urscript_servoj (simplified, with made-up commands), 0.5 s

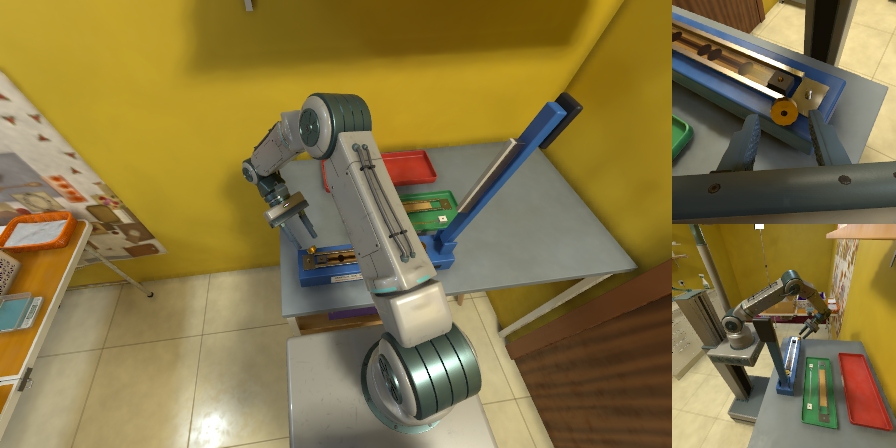R joints -12 59 22 86 -19 92 9, 434 162 94, -66 -43 -62, -55 83 0, 44. Torso joints 579. Base. Head -8 54. Camera -4 140 761, 58 -8 -81, -14 -99 0
servoj([-0.2095, 1.0311, 0.3866, 1.4968, -0.3295, 1.6087, 0.1535])
rq_move(153)
set_torso([0.579])
set_base([0.000, 0.000, 0.0000])
set_head([-0.1411, 0.9431])

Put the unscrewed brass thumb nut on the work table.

servoj([-0.2006, 1.0273, 0.3817, 1.5595, -0.3347, 1.5512, 0.1625])
set_base([0.000, 0.000, 0.0002])
